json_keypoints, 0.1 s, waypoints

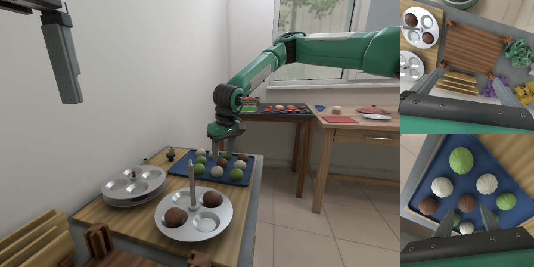R 551 -299 886, 12 -12 -99, 71 70 0, 52. L 638 205 1152, 0 0 -100, 0 100 0, 110. Base. Camera 449 302 1164, 27 -91 -31, -96 -27 -5
{"right": {"points": [536.5, -284.5, 1003.9, 524.8, -324.3, 885.6, 576.5, -273.6, 885.6]}, "left": {"points": [638.3, 204.4, 1272.0, 638.0, 269.6, 1152.1, 638.2, 139.6, 1151.9]}, "base": [0.0, 0.0, 0.000]}

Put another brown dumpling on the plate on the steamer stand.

{"right": {"points": [537.1, -284.9, 984.1, 526.3, -324.9, 865.8, 577.4, -273.6, 865.9]}, "left": {"points": [638.7, 203.9, 1271.8, 638.5, 269.0, 1151.9, 638.7, 139.0, 1151.8]}, "base": [-0.3, 0.3, 0.000]}
